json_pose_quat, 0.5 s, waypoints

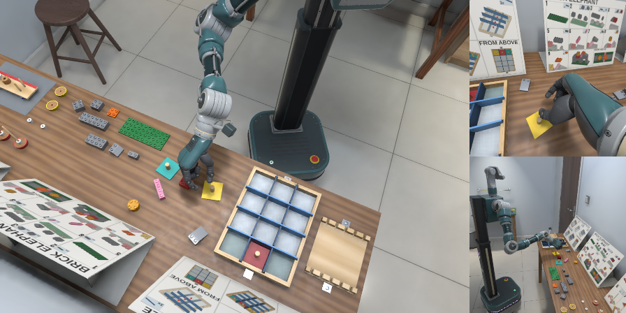R 467 -441 80, 46 20 -86, 45 -89 3, 16, tips 15 25 124, 15 68 125, 6 43 74, -10 40 66, -21 39 59. Base. Camera 816 -410 901, -46 7 -89, 9 100 3
{"arm": {"position": [0.467, -0.441, 0.080], "rotation": [0.046, -0.939, -0.226, -0.256], "gripper": 0.016, "thumb": [0.015, 0.025, 0.124], "index": [0.015, 0.068, 0.125], "middle": [0.006, 0.043, 0.074], "ring": [-0.010, 0.040, 0.066], "little": [-0.021, 0.039, 0.059]}, "base": [0.000, 0.000, 0.000]}

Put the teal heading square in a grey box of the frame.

{"arm": {"position": [0.317, -0.536, 0.076], "rotation": [-0.024, -0.963, 0.079, -0.256], "thumb": [0.015, 0.026, 0.124], "middle": [0.006, 0.044, 0.074], "ring": [-0.010, 0.041, 0.066]}}
